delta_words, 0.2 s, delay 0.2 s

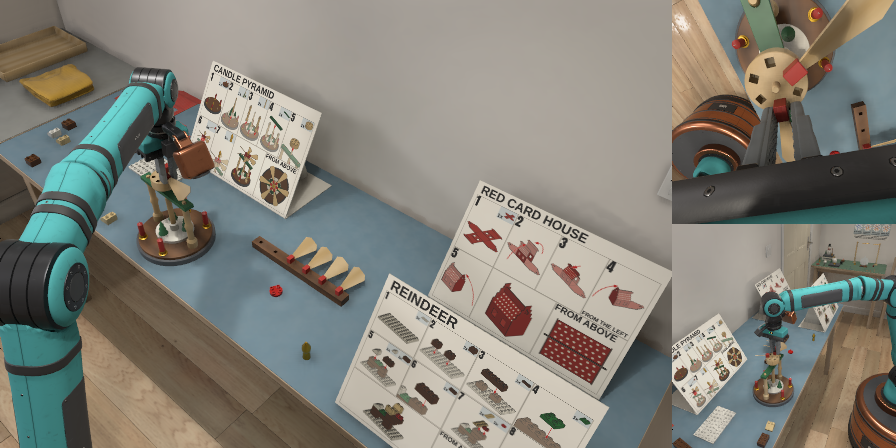R -378 859 1090, -3 100 -4, 74 5 67, 15. Base. Camera 1081, 1 68 74, 100 -1 0

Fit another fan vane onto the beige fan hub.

R right 18 up 43 near 4 ccw 6 B500500500
